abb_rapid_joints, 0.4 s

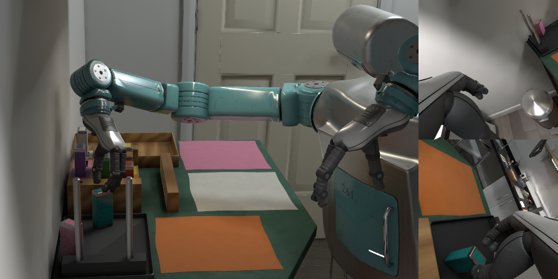R joints 100 40 -57 61 106 -93 -82, 649 -261 906, 23 4 -97, -18 98 0, 36, tips 15 22 124, 21 72 126, 4 73 126. L joints 148 62 -80 134 100 -98 73, 418 221 1043, 0 0 -100, -100 0 0, 96, tips 15 12 123, 21 -106 124, 4 -106 125. Torso joints 133. Base. Camera 1034 893 1416, -45 -83 -32, -88 47 4
T_ROB_R: MoveAbsJ [99.7,39.6,-56.9,60.6,105.7,-93.0,-82.1], vmax, fine, tool0;
T_ROB_R: g_MoveTo 35.6;
T_ROB_R: Set_thumb [14.9,21.8,124.4];
T_ROB_R: Set_index [21.3,72.1,125.5];
T_ROB_R: Set_middle [4.0,72.7,125.5];
T_ROB_L: MoveAbsJ [147.6,61.5,-80.2,134.2,99.7,-97.8,73.4], vmax, fine, tool0;
T_ROB_L: g_MoveTo 96.0;
T_ROB_L: Set_thumb [15.2,12.0,123.1];
T_ROB_L: Set_index [21.2,-105.7,124.2];
T_ROB_L: Set_middle [4.1,-106.2,125.3];
Set_torso [133.4];
Set_base [0.0,0.0,0.0];

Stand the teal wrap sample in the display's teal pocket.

T_ROB_R: MoveAbsJ [97.5,40.1,-56.7,61.7,105.2,-91.4,-82.8], vmax, fine, tool0;
T_ROB_R: Set_thumb [15.1,21.9,124.4];
T_ROB_R: Set_index [21.3,72.0,125.5];
T_ROB_R: Set_middle [4.0,72.8,125.5];
